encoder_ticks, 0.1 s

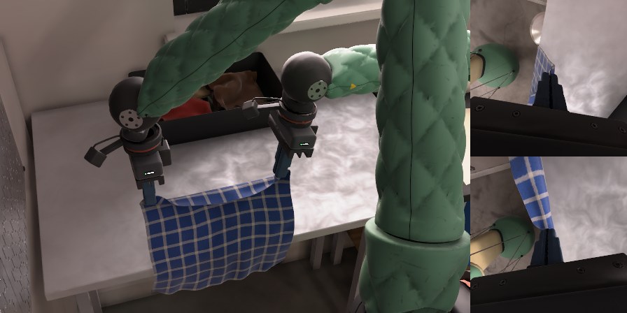R joints 99 -4 -81 102 -81 86 6, 485 356 165, -4 17 -98, 98 21 0, 2. L joints 153 -5 122 127 36 48 22, 434 607 166, -1 -1 -100, 98 21 -1, 2. Torso joints 550. Camera -356 519 943, 75 -7 -66, -9 -100 0
3177,2001,1131,3211,1130,3030,2112,2,3788,1988,3438,3494,2453,2592,2303,2,550

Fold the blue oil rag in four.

3170,1996,1114,3176,1120,3034,2084,2,3760,1999,3459,3467,2474,2586,2313,0,550
